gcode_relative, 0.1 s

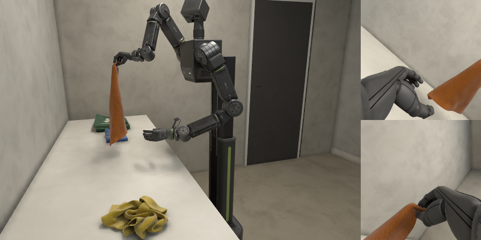R 524 -102 1342, 59 -38 -72, 61 -37 70, 1, tips 11 37 102, 17 50 105, 6 52 106, -11 45 102, -23 46 92. L 383 114 984, 45 -89 -7, -89 -45 -1, 52, tips 12 -7 105, 18 -72 106, 3 -72 105, -10 -73 102, -23 -75 92. Base. Camera 587 1440 1372, -27 -93 -24, -96 28 -2

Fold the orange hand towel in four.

T1 G91 G1 X0.0 Y0.0 Z0.0 A0.0 B0.0 C0.0 S0.0
T2 G91 G1 X0.5 Y-0.8 Z-0.4 A0.0 B0.0 C0.0 S52.7
